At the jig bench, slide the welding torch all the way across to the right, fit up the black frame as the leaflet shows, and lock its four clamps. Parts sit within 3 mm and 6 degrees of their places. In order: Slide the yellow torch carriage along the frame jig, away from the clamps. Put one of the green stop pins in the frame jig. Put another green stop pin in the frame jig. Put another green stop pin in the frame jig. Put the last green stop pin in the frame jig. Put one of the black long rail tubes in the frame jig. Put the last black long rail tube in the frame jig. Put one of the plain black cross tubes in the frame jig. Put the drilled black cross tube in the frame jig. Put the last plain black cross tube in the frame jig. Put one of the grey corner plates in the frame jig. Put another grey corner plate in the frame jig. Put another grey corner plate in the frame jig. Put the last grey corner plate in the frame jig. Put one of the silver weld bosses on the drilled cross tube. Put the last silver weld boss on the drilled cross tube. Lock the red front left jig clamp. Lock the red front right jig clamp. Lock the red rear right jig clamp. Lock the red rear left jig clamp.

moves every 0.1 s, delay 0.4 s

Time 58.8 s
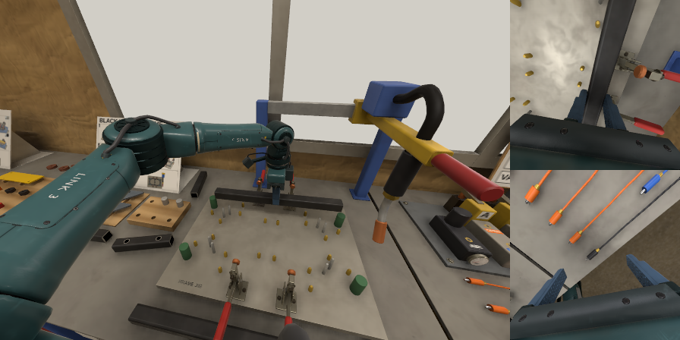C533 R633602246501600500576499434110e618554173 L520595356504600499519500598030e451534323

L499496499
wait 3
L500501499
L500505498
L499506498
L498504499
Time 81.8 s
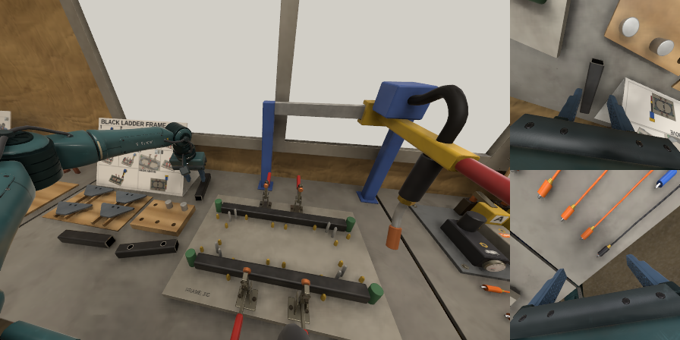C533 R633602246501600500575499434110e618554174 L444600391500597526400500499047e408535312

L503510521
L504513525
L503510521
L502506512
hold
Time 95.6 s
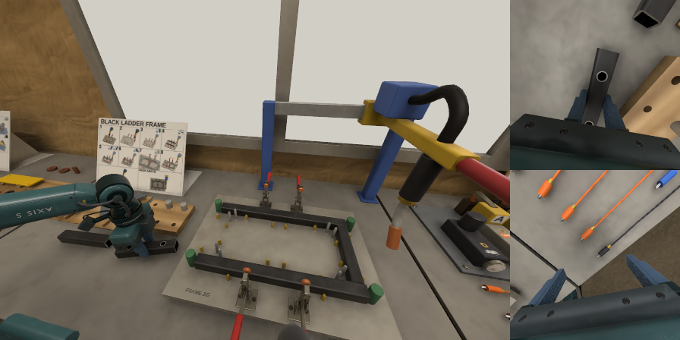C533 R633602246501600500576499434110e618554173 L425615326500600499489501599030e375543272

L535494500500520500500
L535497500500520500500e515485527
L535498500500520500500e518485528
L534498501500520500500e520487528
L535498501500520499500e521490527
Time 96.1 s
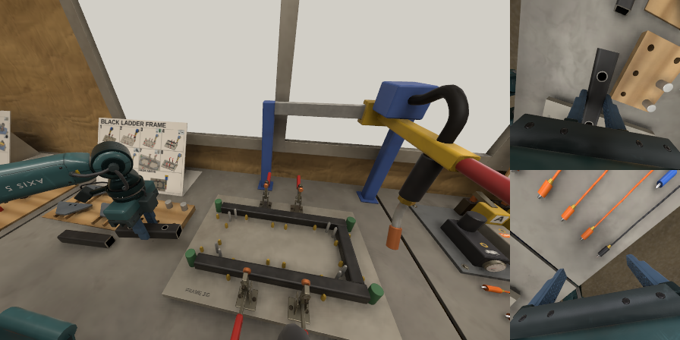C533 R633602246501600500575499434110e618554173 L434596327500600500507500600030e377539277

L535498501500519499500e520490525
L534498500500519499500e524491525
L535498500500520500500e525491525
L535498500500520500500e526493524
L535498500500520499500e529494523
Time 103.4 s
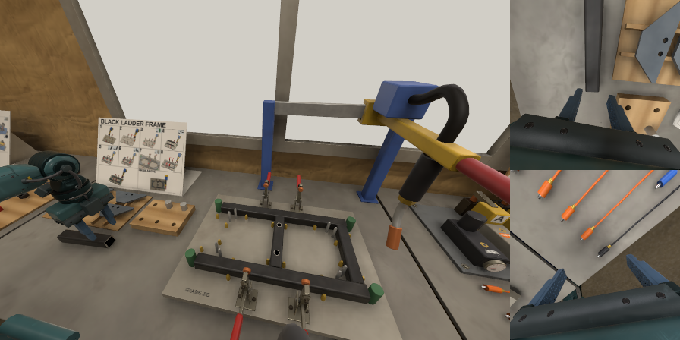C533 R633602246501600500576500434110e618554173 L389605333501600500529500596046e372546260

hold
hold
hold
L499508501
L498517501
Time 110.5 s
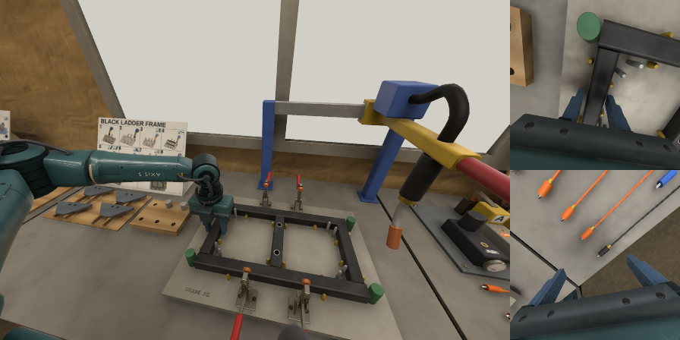C533 R633602246501600500575499434110e618555173 L474609337500600500598500481040e405539311

L463501519500480500505e482500485
L464501519500480500500e487499488
L463500520500480500500
L463500519500481500500
L463500519500481501505
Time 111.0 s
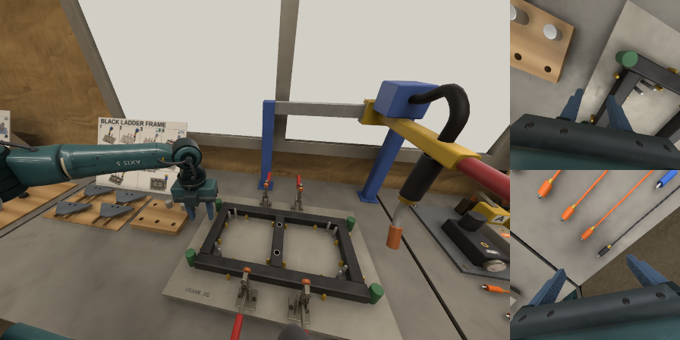C533 R633601246501600500576499434110e618555173 L461601343500600500600500505048e398537305

L463500519500480501500
L463500519500480501503
L464500519500480500500
L463500520501480500500
L463500519501481501500
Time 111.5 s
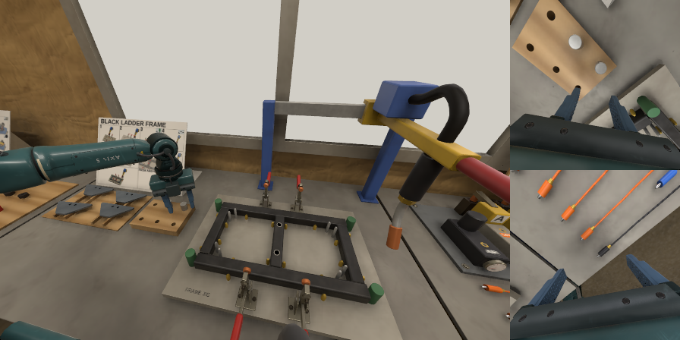C533 R633602246501600500575499434110e618555173 L444601352500600500593500536054e391538299

L463500519500481501505
L463500519500480500500e502499503
L463501519500480500500e503498503
L464500519501480501500
L464500519501481501505
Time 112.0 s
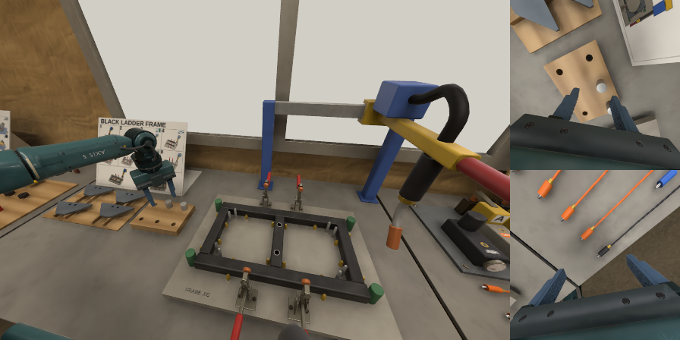C533 R633602246501600500575499434110e618555173 L424601362500600500574500567057e389539296

L463500520500480501500
L464502519500481500500
L472507515501485501500
L480513510501489501500
L490510505
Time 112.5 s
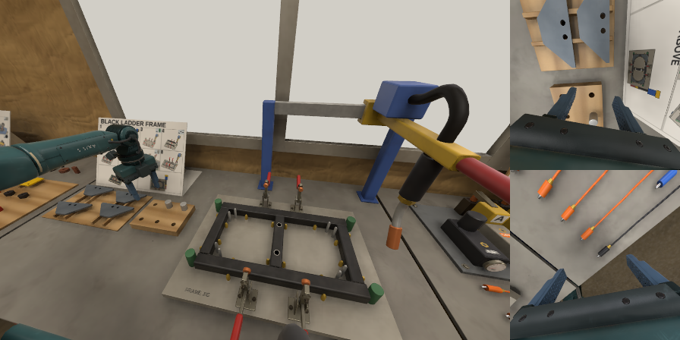C533 R633602246501600500575499434110e618555173 L403602373500600500543500590067e391540298

L496504502
L499500500500500500500
L500500500
hold
hold
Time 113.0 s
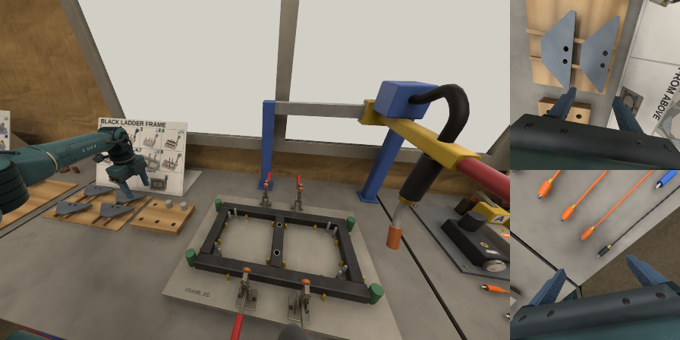C533 R633602246501600500575499434110e618555173 L392605378500600500524500597067e396542304

B499503500
B499507500
B500512500
B501517500
B500522500
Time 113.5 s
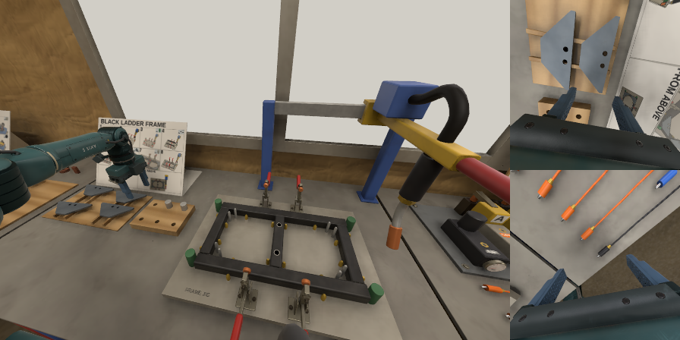C533 R633602246501600500575499434110e618555173 L392605379500600500524500597067e396543304

B500527500
B500531500
B500534500
B500535500
B500537500
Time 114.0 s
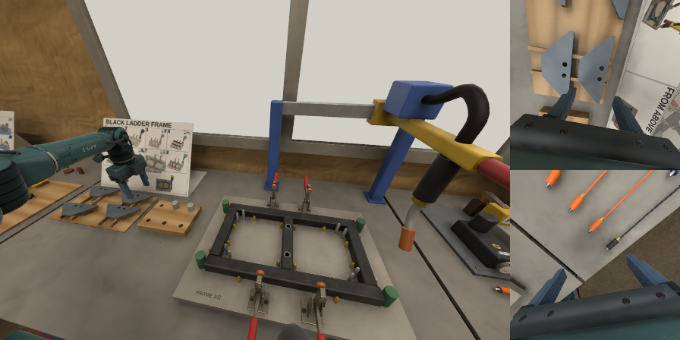C533 R633602246501600500576500434110e619555173 L392605378500600500524500597067e397542303

B501538500
B501538500
B500538500
B500537500
B500535500
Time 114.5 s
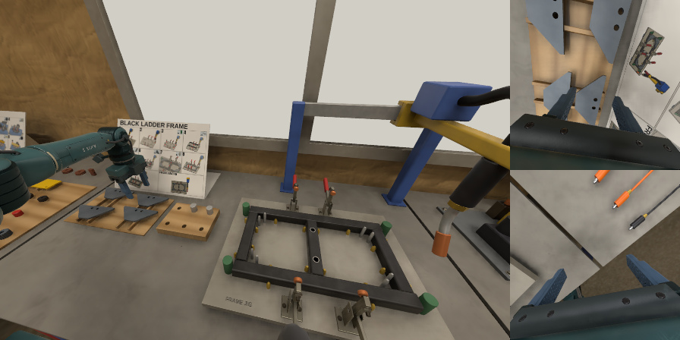C533 R633602246501600500576500434110e618555173 L392605379500600500524500597067e396543304

B500533500
B500530500
B500525500
B500521500
B500516500
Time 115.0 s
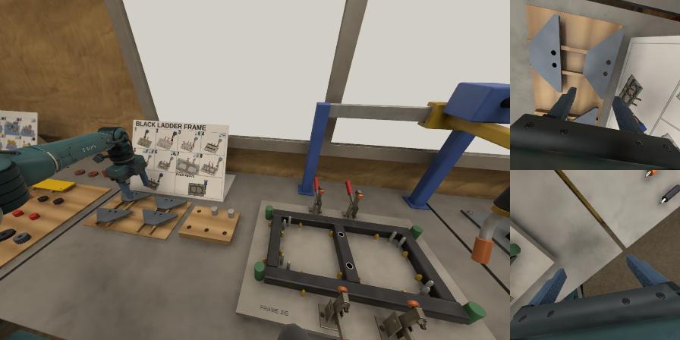C533 R633602246501600500576499434110e620555173 L392605379500600500524500597067e398543303

B500512500
hold
hold
hold
hold
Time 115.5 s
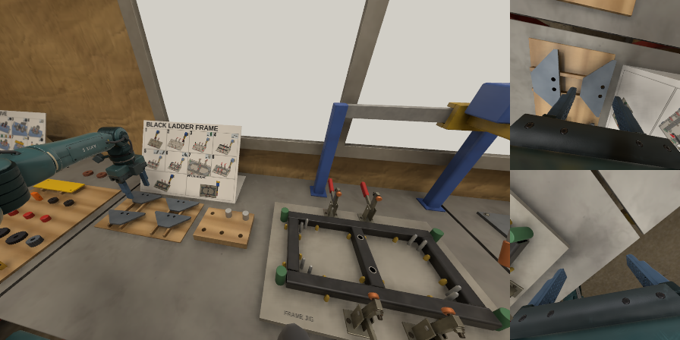C533 R634601246501600500575499434110e619555173 L392605379500600500524500597067e397542304

hold
hold
hold
hold
hold
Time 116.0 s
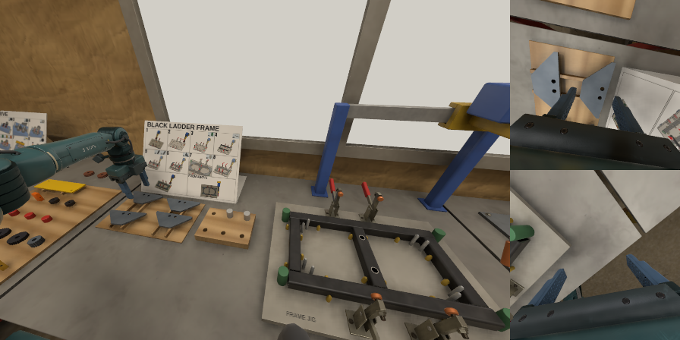C533 R633602246501600500576499434110e618555173 L392605379500600500524500597067e396543304

hold
L500509499
L500519499
L500522499
L501517500500499500477
L501510500
L500505500
hold
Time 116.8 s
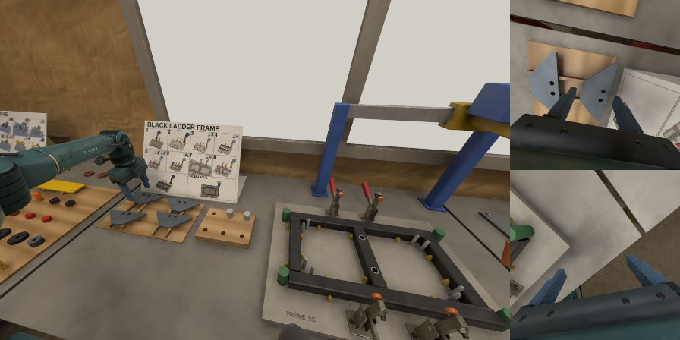C533 R633602246501600500575499434110e618555173 L392609378500600500524500597067e396544304

hold
hold
hold
hold
L508491498500504500500
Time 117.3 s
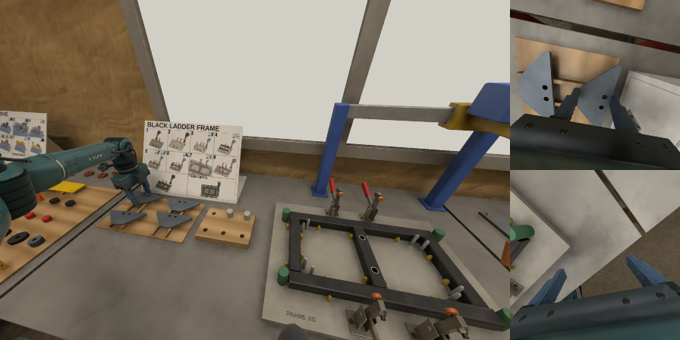C533 R633602246501600500575499434110e618555173 L392614378500600500523500597055e397546304

L518482496500509500500
L531481493500514500500
L540487490500518500500
L545492489500520499500
L546493489500520499500
L546494489500520499500
L545494490500520500500
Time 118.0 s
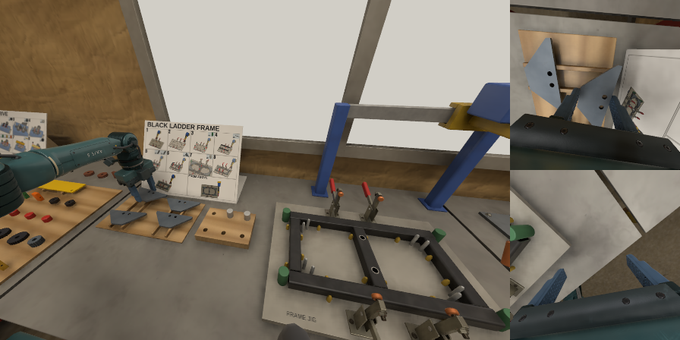C533 R633602246501600500575499434110e618555173 L401608376500600500537500593055e394543302

L545494490500520500500e507494506
L545493489500520500500e509493508
L545493489499520499500e510494508
L545493489499520499500
L546494489500520499500
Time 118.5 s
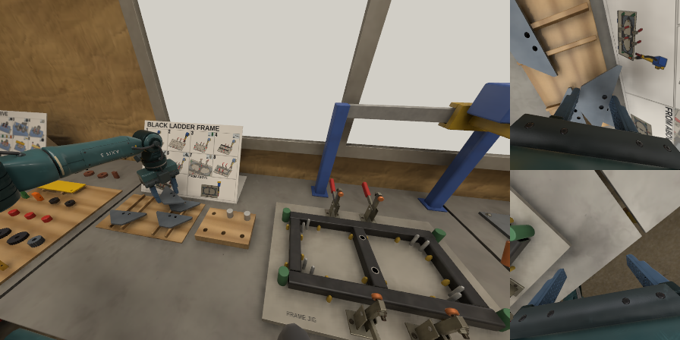C533 R633602246501600500575499434110e618555173 L425605371499600500568500574055e394541302

L545494489500520500500
L545494489500520500500
L545494490500520500500
L545494489500521499500
L545494489500520500500e525494514
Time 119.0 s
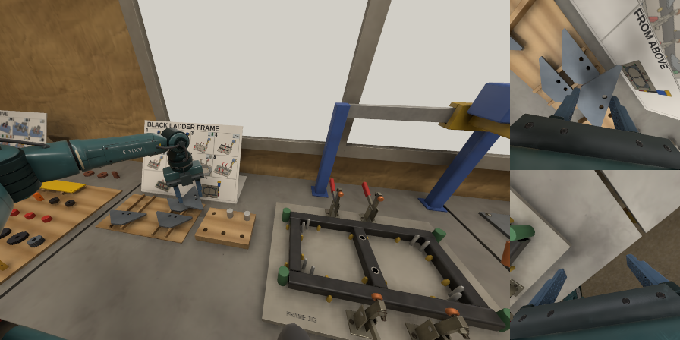C533 R633602246501600500576499434110e618555173 L449602365500600500590500544055e400539307

L545494489500520500500e527495514
L546493490500520500500e528496513
L545494490500520499500e529497512
L545494490500520499500e531495511
L544494489500520500500
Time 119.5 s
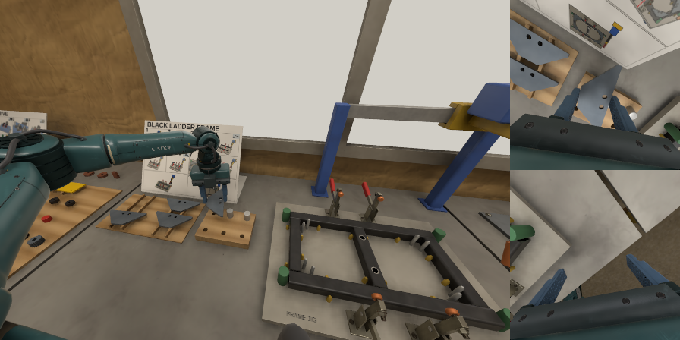C533 R633602246501600500576499434110e618555173 L472600360500600500600500509055e411537314

L545493489500520500500
L545493489500520499500
L545494490500520499500
L545494490500520500500
L545494489500521500500
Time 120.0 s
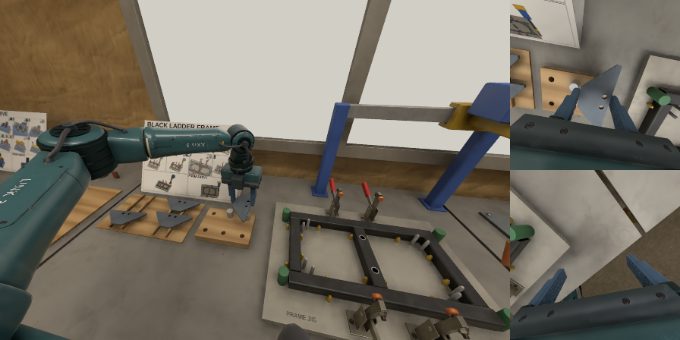C533 R633602246501600500575499434110e618555173 L496597354500600500596500473055e427535320

L545493489500520500500
L545494490500520499500
L545495490501520499500
L542499490501519499500
L532510492500514500500
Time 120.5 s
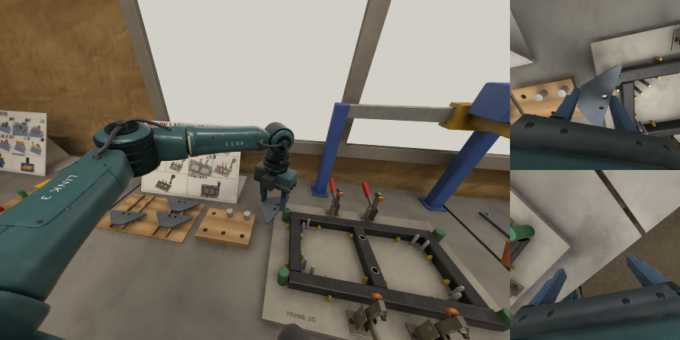C533 R633602246501600500575499434110e618555173 L517594349500600500582500443055e446535323

L518521496500508500500
L507517499
L502507499
hold
hold
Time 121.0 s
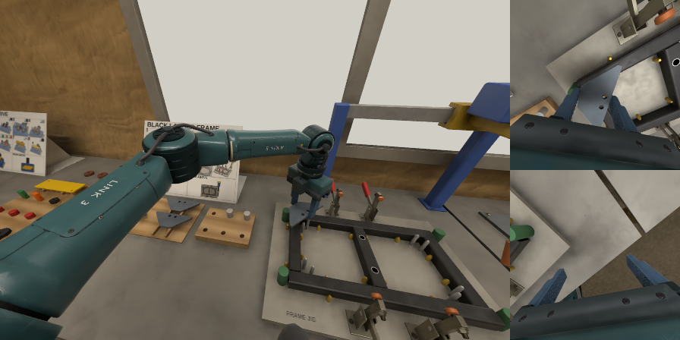C533 R633602246501600500575499434110e618555173 L538594344500600500559500419055e467537321

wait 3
L500500500
L500502500
L500505499
L500505499
L500505499
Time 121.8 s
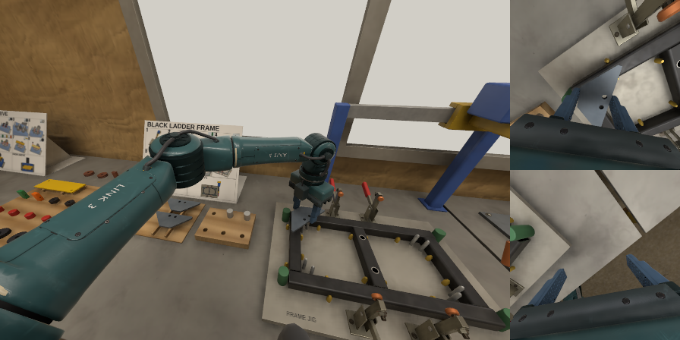C533 R633602246501600500575499434110e618555173 L540599344500600500557500418055e469539321

L500505500
L500506500
L500505500
L500504500
L500503500
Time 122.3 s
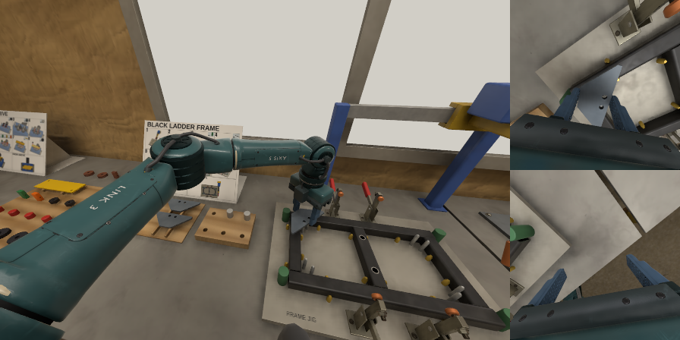C533 R633602246501600500575499434110e618555173 L540601344500600500557500418055e469541321

hold
hold
hold
L500500500500500500510
L500500500500501500507
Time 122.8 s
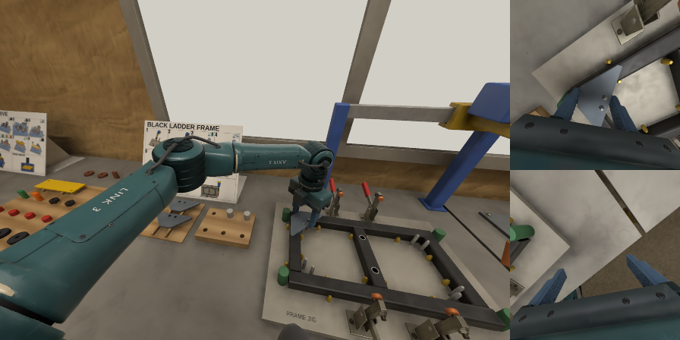C533 R633602246501600500575499434110e618555173 L540604344500600500557500418055e469542321

hold
L500497499500500500500
L497485500500498500500
L491474501500496500500
L478480502500490500500
L465493502500484500500e464490506
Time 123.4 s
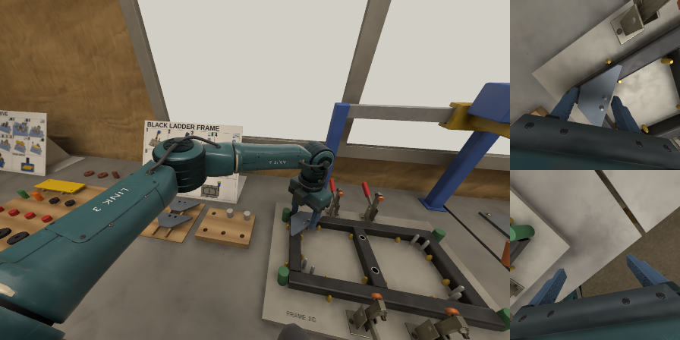C533 R633602246501600500575499434110e618555173 L540604344500600500556500417062e469542321

L458501502499480500500
L457503502499480500500
L457503502500480500500
L458502503500480501500
L458502503499480501500
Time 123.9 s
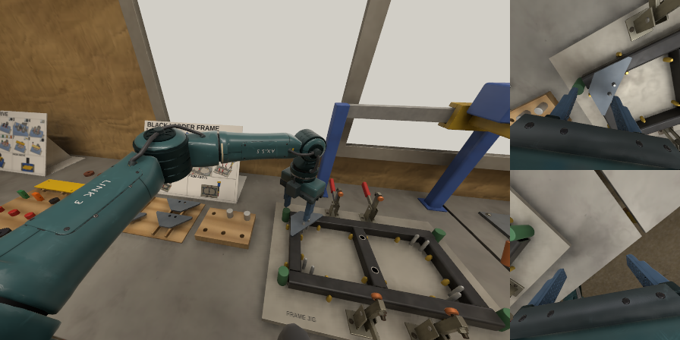C533 R633602246501600500576500434110e618555173 L532596344500600501567501426062e460537322

L458503503499480500500
L457503502500481500500
L457503502500481501503
L458503502500480501500e465497489
L458503503499480500500
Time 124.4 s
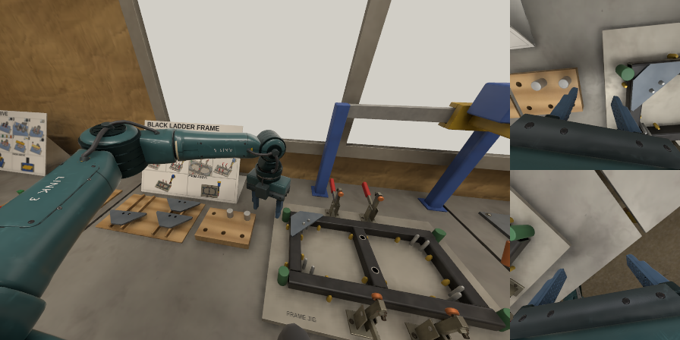C533 R633602246501600500575500434110e618555173 L510597345500600500589500455062e438536323

L457503503499480500500
L458503503500480500500
L458502503500480501500
L458502502500480501500
L457503502500480500500
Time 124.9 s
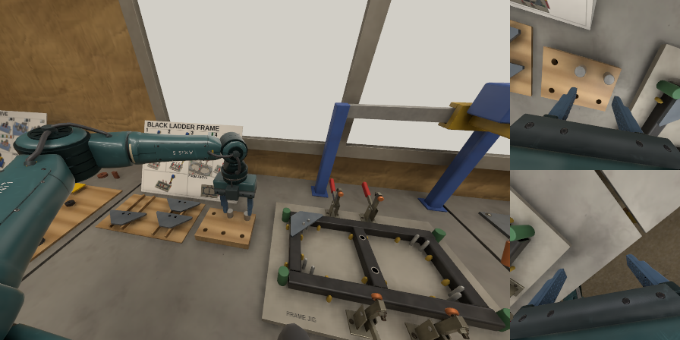C533 R633602246501600500575500434110e618555173 L487599347500600500599500489065e418536317

L457503503500481500500
L457503503499481500500e476499480
L458503503499480501500e478499480
L458502503500480501500
L457503503500480501500
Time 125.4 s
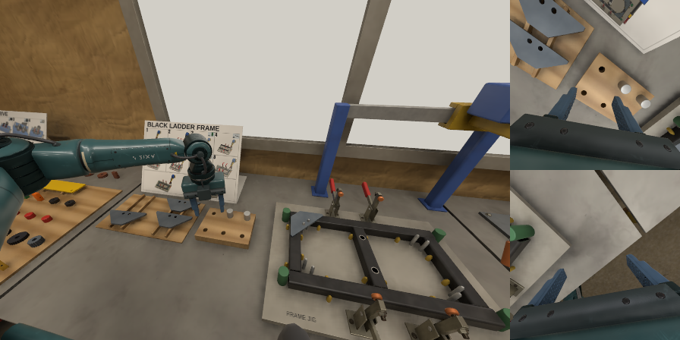C533 R633602246501600500575500434110e618555173 L465601348500600501597500525065e402537308

L457503503500480500500
L458503502500480500500
L457502502500480500500
L457502503500480501503
L457503503500480501500
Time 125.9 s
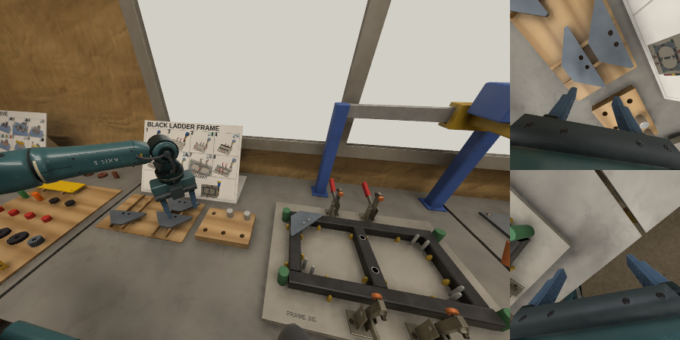C533 R633601246501600500575499434110e618555173 L443602350500600500582500557065e390538297

L459503503500481500500
L457503503500480500500
L457503503500480500500
L457503503500480501500
L459502503500481501500
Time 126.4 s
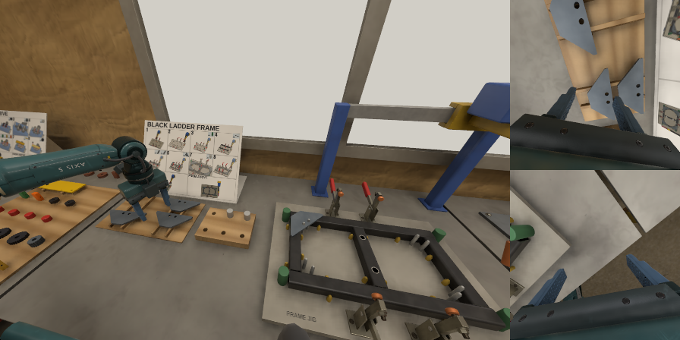C533 R633601246501600500575499434110e618555173 L421603351500600500556500583068e382541287

L464502503500483501500
L473502502500487500500
L485501501501493500500
L495500500
hold
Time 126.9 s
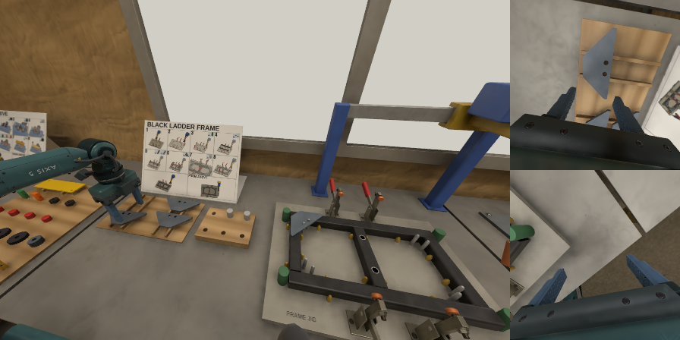C533 R633601246501600500576499434110e618555173 L401605352500600500527500596068e378543280

hold
hold
hold
hold
L501500501
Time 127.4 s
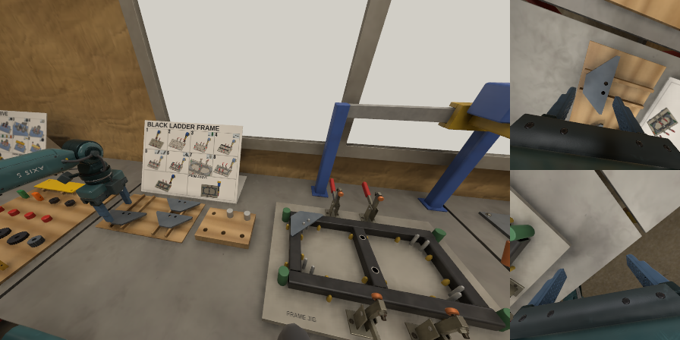C533 R633601246501600500575499434110e618555173 L391605352500600500512500599068e377543279

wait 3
L500510501e503498503
L499519502
L499521503
L499518501499500500476
L500511500
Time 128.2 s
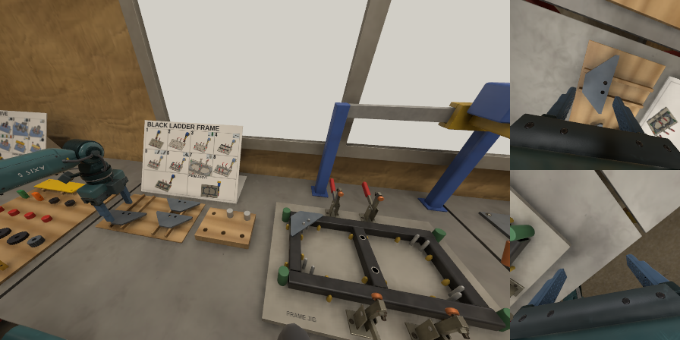C533 R633601246501600500576499434110e618555173 L392605353500600501512499599068e378543279

L500505500
hold
hold
hold
hold
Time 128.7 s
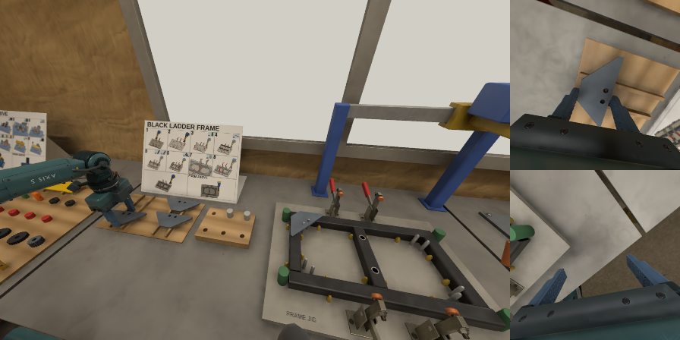C533 R633602246501600500576499434110e618555173 L391614353500600499512501599055e379544281

hold
L506486498
L514473496501502500500
L531474490501505500500
L544485484500508500500
L553492482499509500500
L554494481499510500500
L555495481500510500500e506494510
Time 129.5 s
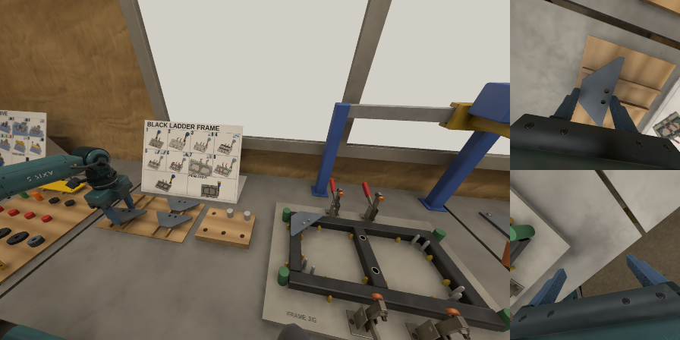C533 R634601246501600500575499434110e618555173 L394609353500600500513500599055e378543280

L554495481500509499500
L554495481500509499500
L554496481499509499500
L554495481500510500500
L553495481500509500500
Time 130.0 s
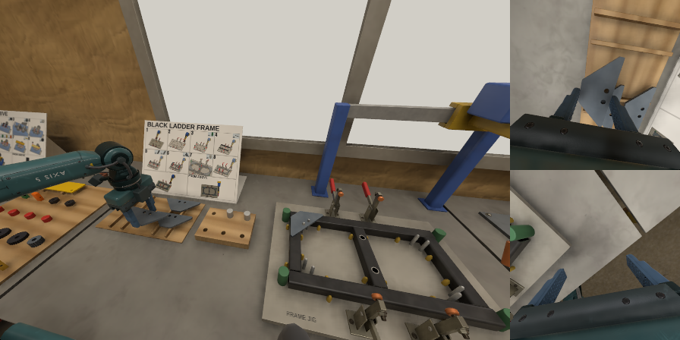C533 R633602246501600500575499434110e618555173 L420604344499600500528500596055e379542281

L553495481500509499500e523490528
L554495482499509499500e528489531
L554494482500510500500
L554495481500510500500
L553495481500509499500
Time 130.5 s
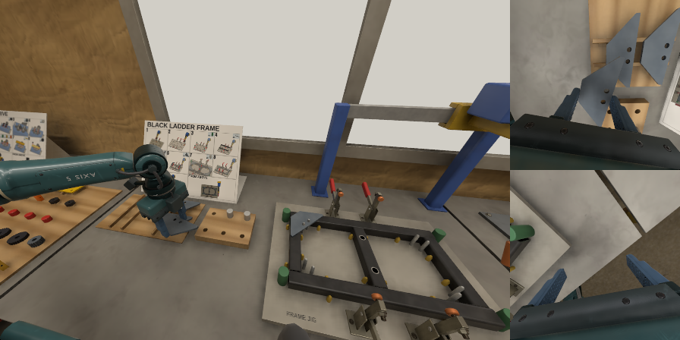C533 R633602246501600500576499434110e618555173 L447602334499600500544500590055e386539292

L553495481500509499500
L553495482500509500500
L553495482500509500500e550493524
L554495482500510499500e552492520
L553495482500510499500
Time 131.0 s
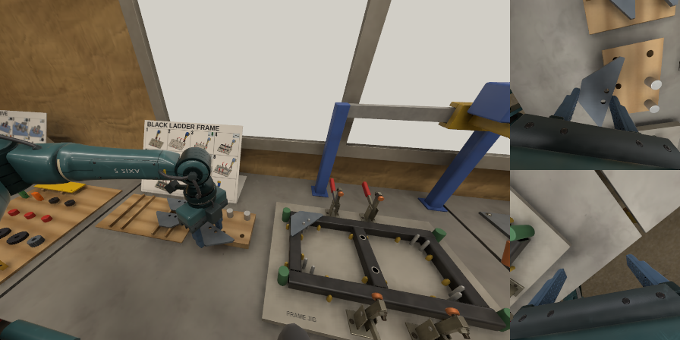C533 R633601246501600500575499434110e618555173 L476599325500600500558500581055e403535309

L553495482500509500500
L553495482500509500500
L554495482500509499500
L551496482500509499500
L541503485500507499500
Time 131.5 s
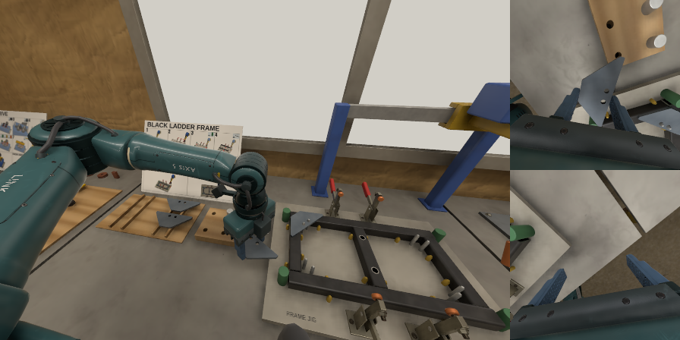C533 R633602246501600500576499434110e618555173 L504597315500600500571500570055e429532320

L529510490500505500500
L514509496500503500500
L504503499
hold
hold
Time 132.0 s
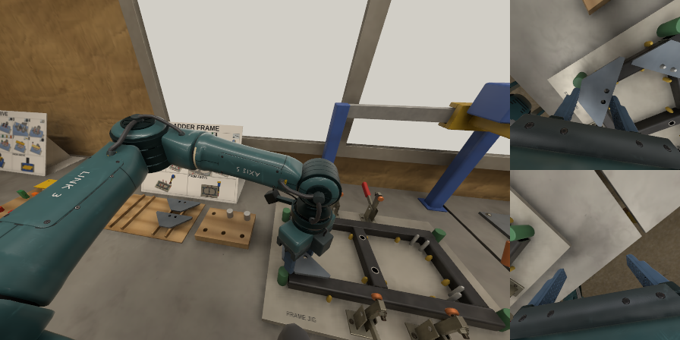C533 R633602246501600500575499434110e618555173 L530596306500600500581500558055e457533322

hold
hold
hold
L500500501
L500502501
L500505501
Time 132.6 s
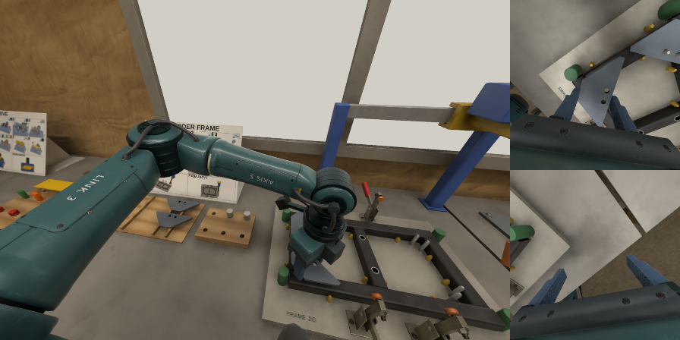C533 R633602246501600500575499434110e618555173 L533599305500600500583500556055e461534322

L500506501
L500505501
L500505500
L500505500
L500505500
L500505500
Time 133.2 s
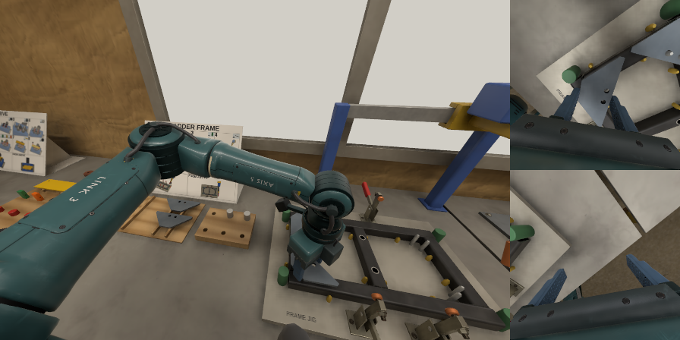C533 R633602246501600500575499434110e618555173 L533601305500600500583501556055e461535322

L500503500
L500501500
hold
hold
L500500500500500500510
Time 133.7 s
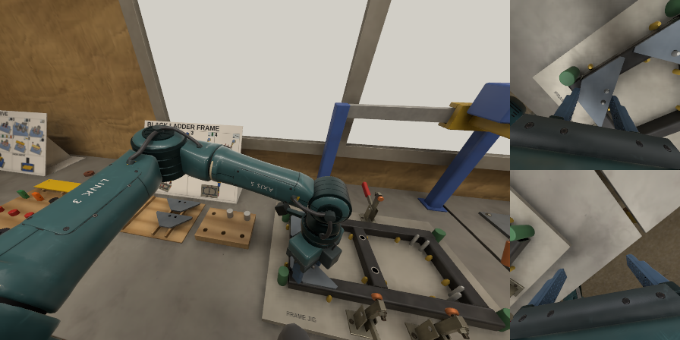C533 R633602246501600500575499434110e618555173 L533604305500600500583501556055e461537322

L500499500500500500507
hold
L500497500e498494500
L498486501
L493476504501499500500
L479481514501495500500
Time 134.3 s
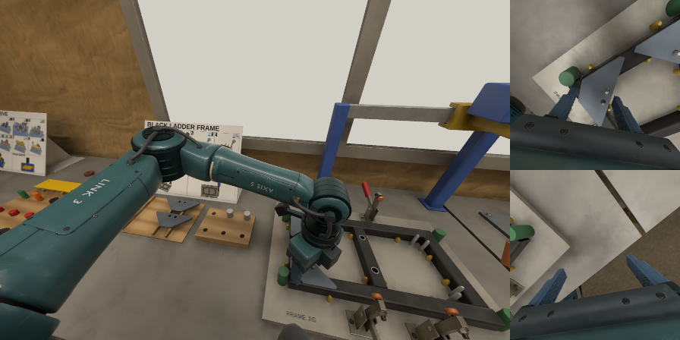C533 R633602246501600500575499434110e618555173 L534604305500600500583500556062e461537322

L464493523500492500500
L455502528499490500500
L454504529499490500500
L455505528500490500500
L455505528500490501500
